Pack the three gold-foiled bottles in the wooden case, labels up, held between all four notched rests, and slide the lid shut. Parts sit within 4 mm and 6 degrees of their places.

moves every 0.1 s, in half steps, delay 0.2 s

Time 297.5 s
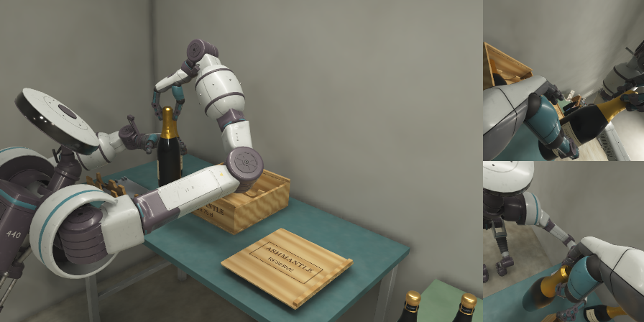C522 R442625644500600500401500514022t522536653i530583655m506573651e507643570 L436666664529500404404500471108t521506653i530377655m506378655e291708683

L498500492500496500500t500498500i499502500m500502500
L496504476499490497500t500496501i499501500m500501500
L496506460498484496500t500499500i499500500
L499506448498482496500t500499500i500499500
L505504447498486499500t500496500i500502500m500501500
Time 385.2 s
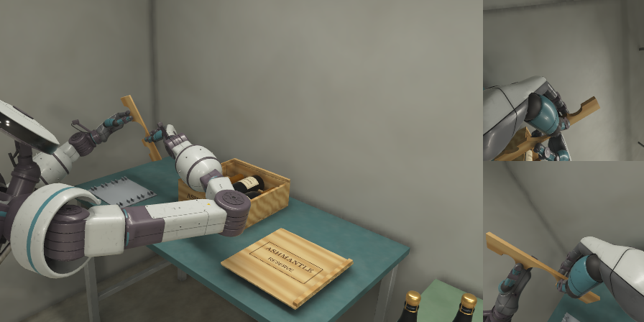C522 R412672713418537543540484590007t521544653i530572654m506571655e500678567 L392653718582462458462518409002t521454653i529431654m506431654e264729646

Rt501508498i500497499m500497499
Rt502517495i499493497m501494498
Rt502522493i499490496m501493497
Rt502519493i499489495
Rm500492497
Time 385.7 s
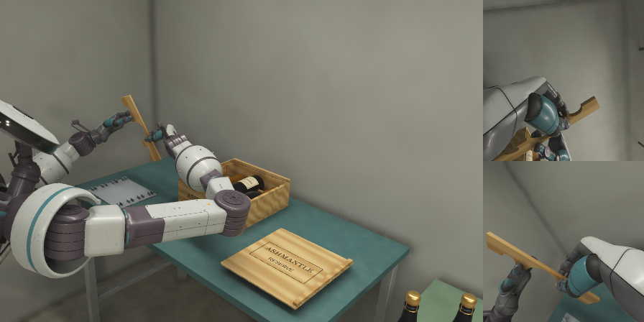C522 R412672713418537543540484590004t522545653i530569655m505570655e500678567 L392653718582462458462518409002t521454653i529431654m506431654e264729646

hold
hold
Lt500488496i500509497m500505498
Lt500496499i500503499m500502499
Lt500501500i500499500m500499500
hold
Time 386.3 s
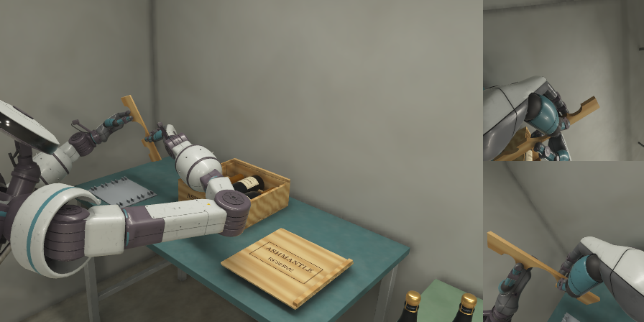C522 R411672713418537543540484590002t521546653i529569654m505569655e500678567 L392653718582462458462518409003t521454653i529431654m506431654e264729646

Lt500501500i500499500m500499500
Lm500499500
Lt500503500i500497500m500497500
Lt500507500i500493500m500493500
Lt500506500i500492500m500493500
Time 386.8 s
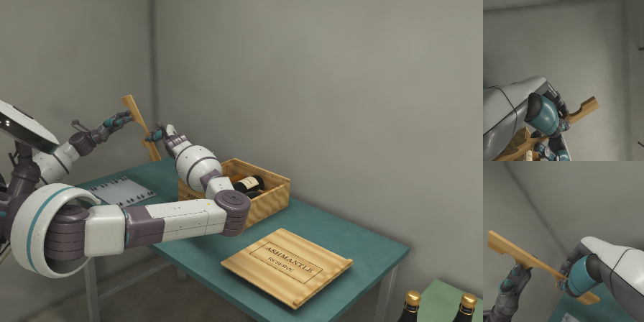C522 R411672713418537543540484590002t521546653i529569654m505569655e500678567 L392653718582462458462518409007t521457653i529429655m506429654e265729646

Lt500503500i500495500
hold
Li501500500
L499500502
L486506508
Rt501518494m501493496 L470514514e503520488
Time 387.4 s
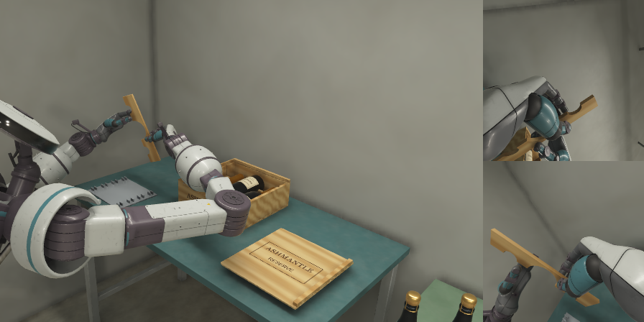C522 R412672713418537543540484590002t522546653i529569654m505569655e500678567 L392653718582462458462518409020t521462653i530421655m506422654e265729646

L452524524
L444528529
L447524528
R503498499 L459518521
R524486496497502493500 L477508511
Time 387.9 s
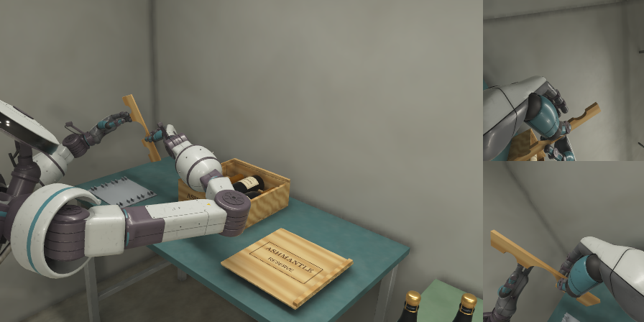C522 R411672713418537543540484590002t522546653i529569654m506569654e500678567 L382657724582462458462518409020t521462653i530422655m506422654e263733643

R547474492494506487500
R574458487493510481500
R590452483491514476500e522432464
R600448482490514470500e520428463
R602456483488516469500e517436466
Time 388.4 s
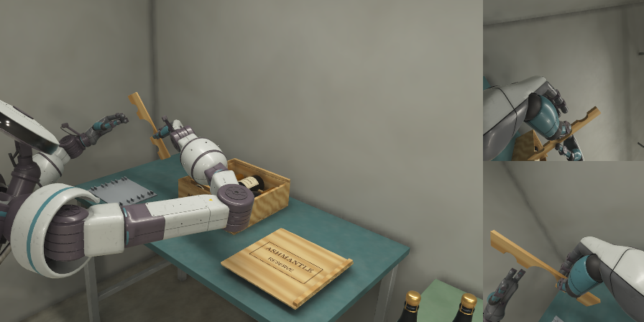C522 R423667711424547546543483589002t522546653i529569654m506569654e503672563 L378659726582462458462518409020t521462653i530422655m506422654e262734641

R602468483487516471500e513448468
R603478482487516471500e511450467
R606488481488516469500e509456470
R606498481488518469500e509468470
R606506481488518469500e508474472
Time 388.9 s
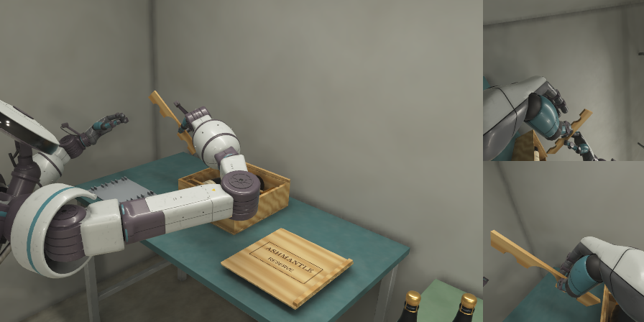C522 R450659707446568549551480584002t522546653i529569654m506569654e507656554 L378659726582462458462518409020t521462653i530422655m506422654e262734641

R605508483488518469500
R605508483488518469500
R605510483487520471500 L500502500
R603516482487520471500e503482488
R602522483488518469500e503484488
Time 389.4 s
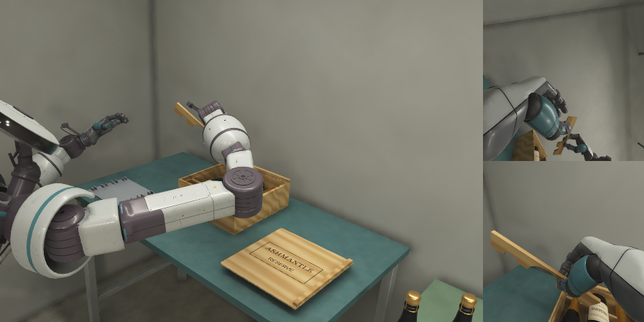C522 R479661702474584548557473577002t522546653i529569654m506569654e509650547 L378659725582462458462518409020t521462653i530422655m506422654e262734641

R598530483488518469500e504492490
R598540483490518470500t500518494e503500492
R595550484489518472500e501504491
R589558485491516473500
R587562485491516473500
